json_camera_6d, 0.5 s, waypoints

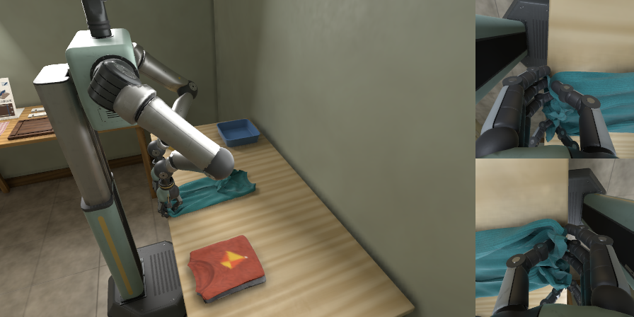R -295 226 1212, -3 79 62, -94 19 -28, 3, tips 0 -8 142, 23 24 149, 0 13 146, -23 9 145. L -348 158 1311, 2 85 52, 94 -20 29, 3, tips 0 3 141, 23 -16 148, 0 -17 148, -23 -6 145. Base. Camera 897, 0 -82 -57
{"right": {"position": [-0.295, 0.226, 1.212], "rotation": [0.338, 0.589, -0.734, -0.941, 0.189, -0.282], "gripper": 0.003, "thumb": [0.000, -0.008, 0.142], "index": [0.023, 0.024, 0.149], "middle": [0.000, 0.013, 0.146], "ring": [-0.023, 0.009, 0.145]}, "left": {"position": [-0.348, 0.158, 1.311], "rotation": [-0.350, -0.481, 0.804, 0.936, -0.199, 0.289], "gripper": 0.003, "thumb": [0.000, 0.003, 0.141], "index": [0.023, -0.016, 0.148], "middle": [0.000, -0.017, 0.148], "ring": [-0.023, -0.006, 0.145]}, "base": [0.000, 0.000, 0.000]}

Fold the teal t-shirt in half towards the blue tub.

{"right": {"position": [-0.290, 0.223, 1.211], "rotation": [0.339, 0.587, -0.735, -0.941, 0.199, -0.275], "gripper": 0.000, "thumb": [0.000, -0.002, 0.139], "index": [0.023, 0.008, 0.143], "middle": [0.000, 0.007, 0.144], "ring": [-0.023, 0.007, 0.144]}, "left": {"position": [-0.340, 0.154, 1.311], "rotation": [-0.348, -0.482, 0.804, 0.937, -0.210, 0.280], "gripper": 0.000, "thumb": [0.000, -0.001, 0.139], "index": [0.023, -0.002, 0.144], "middle": [0.000, -0.002, 0.143], "ring": [-0.023, -0.003, 0.143]}, "base": [0.000, 0.000, 0.000]}
